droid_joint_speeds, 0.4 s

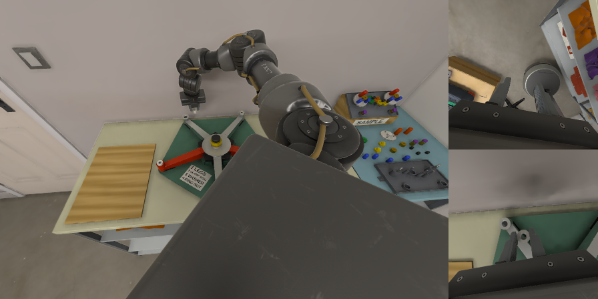R joints 86 54 -107 68 -59 -13 148, 608 -582 138, 27 -25 -93, -69 -72 0, 24. L joints 104 48 -115 131 -73 -3 -16, 399 310 203, 0 0 -100, -12 -99 0, 51. Torso joints 841. Base. Head -57 52. Camera 91 -63 709, 33 -52 -79, -84 -54 0

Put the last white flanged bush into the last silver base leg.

[-0.19, -0.44, 0.00, -0.80, 0.17, 0.27, -0.34, 0.88, 0.01, -0.01, 0.00, 0.02, 0.00, 0.00, 0.03, 0.54, 0.000, 0.000, 0.000, 0.000, 0.00, 0.00]
